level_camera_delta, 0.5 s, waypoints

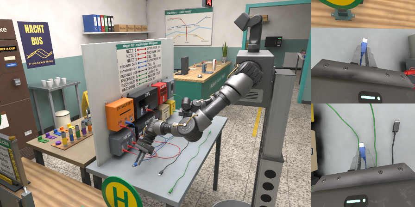R 237 714 1660, 6 89 46, 96 7 -27, 15. L -125 711 1051, -45 79 -42, -72 -3 69, 15. Base. Camera 1622, -1 32 95, 100 3 0

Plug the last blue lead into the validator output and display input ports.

R482460439505458504485 L521444533501541508485 B500500500
